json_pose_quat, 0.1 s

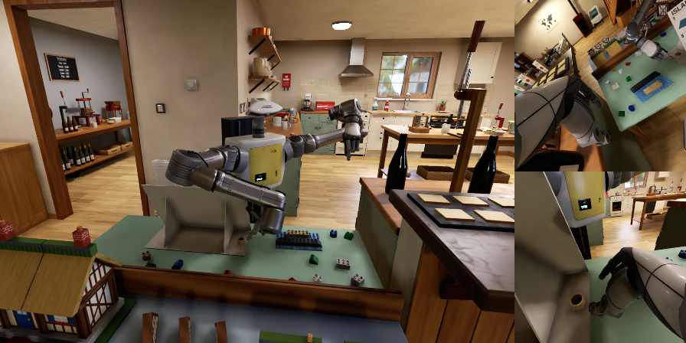R 374 -269 65, -60 -20 -78, -36 93 4, 34, tips 13 15 134, 16 84 135, 7 47 80, -11 43 71. L 462 200 340, 0 0 -100, -71 71 0, 34, tips 13 -16 134, 16 -85 135, 7 -47 80, -11 -44 71. Base. Camera 1141 -847 637, -75 58 -30, 61 79 0
{"right": {"position": [0.374, -0.269, 0.065], "rotation": [0.331, 0.179, -0.925, 0.043], "gripper": 0.034, "thumb": [0.013, 0.015, 0.134], "index": [0.016, 0.084, 0.135], "middle": [0.007, 0.047, 0.080], "ring": [-0.011, 0.043, 0.071]}, "left": {"position": [0.462, 0.200, 0.340], "rotation": [0.001, 0.384, -0.923, 0.001], "gripper": 0.034, "thumb": [0.013, -0.016, 0.134], "index": [0.016, -0.085, 0.135], "middle": [0.007, -0.047, 0.080], "ring": [-0.011, -0.044, 0.071]}, "base": [0.000, 0.000, 0.000]}

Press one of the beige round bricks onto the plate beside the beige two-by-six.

{"right": {"position": [0.372, -0.288, 0.066], "rotation": [0.367, 0.135, -0.919, 0.050], "gripper": 0.033, "thumb": [0.013, 0.017, 0.134], "index": [0.016, 0.085, 0.135]}, "left": {"position": [0.462, 0.199, 0.340], "index": [0.016, -0.086, 0.135], "ring": [-0.011, -0.044, 0.070]}}
